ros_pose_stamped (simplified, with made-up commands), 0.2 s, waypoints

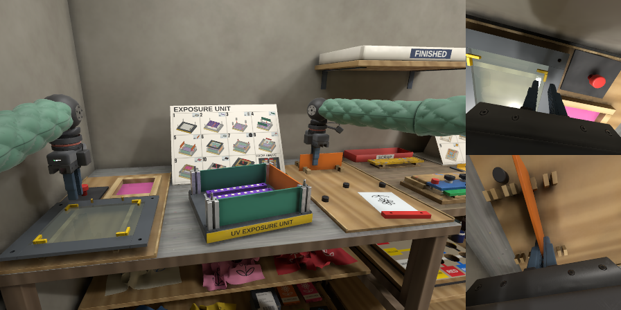R 834 -652 43, 0 0 -100, -91 41 0, 3. L 949 162 74, 0 1 -100, 91 -41 0, 20. Base. Camera 213 161 353, 80 -54 -28, -56 -83 0
right_pose: {position: {x: 0.8342, y: -0.6516, z: 0.0433}, orientation: {x: 0.544, y: -0.839, z: 0.000, w: 0.001}}
right_gripper: {position: 0.0033}
left_pose: {position: {x: 0.9487, y: 0.1622, z: 0.0737}, orientation: {x: -0.840, y: -0.542, z: -0.003, w: 0.003}}
left_gripper: {position: 0.0202}
base: {forward: 0.0000, left: 0.0000, turn_left: 0.000}

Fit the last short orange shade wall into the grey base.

right_pose: {position: {x: 0.8345, y: -0.6520, z: 0.0480}, orientation: {x: 0.543, y: -0.839, z: 0.001, w: 0.000}}
right_gripper: {position: 0.0003}
left_pose: {position: {x: 0.9486, y: 0.1623, z: 0.0737}, orientation: {x: -0.840, y: -0.542, z: -0.003, w: 0.003}}
